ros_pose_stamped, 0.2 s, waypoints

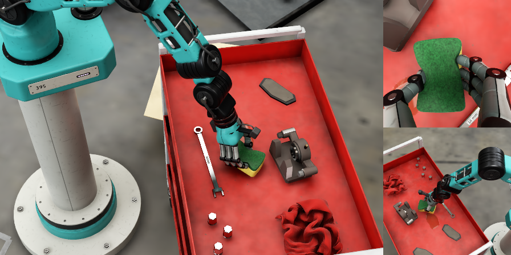R 501 408 788, 35 24 -91, 58 -82 0, 39, tips 0 -33 121, 19 20 123, 0 21 123, -19 21 123. Camera 1322 -54 2089, -58 23 -78, 37 93 0
pose: {position: {x: 0.5014, y: 0.4078, z: 0.7882}, orientation: {x: -0.930, y: -0.296, z: -0.206, w: 0.064}}
gripper: {position: 0.0391}
thumb: {thumb_x: 0.0000, thumb_y: -0.0329, thumb_z: 0.1212}
index: {index_x: 0.0193, index_y: 0.0198, index_z: 0.1229}
middle: {middle_x: 0.0000, middle_y: 0.0210, middle_z: 0.1226}
ring: {ring_x: -0.0193, ring_y: 0.0212, ring_z: 0.1228}

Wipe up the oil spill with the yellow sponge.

pose: {position: {x: 0.4828, y: 0.4152, z: 0.7782}, orientation: {x: -0.925, y: -0.313, z: -0.204, w: 0.067}}
gripper: {position: 0.0246}
thumb: {thumb_x: 0.0000, thumb_y: -0.0229, thumb_z: 0.1202}
index: {index_x: 0.0193, index_y: 0.0172, index_z: 0.1222}
middle: {middle_x: 0.0000, middle_y: 0.0160, middle_z: 0.1216}
ring: {ring_x: -0.0193, ring_y: 0.0162, ring_z: 0.1218}
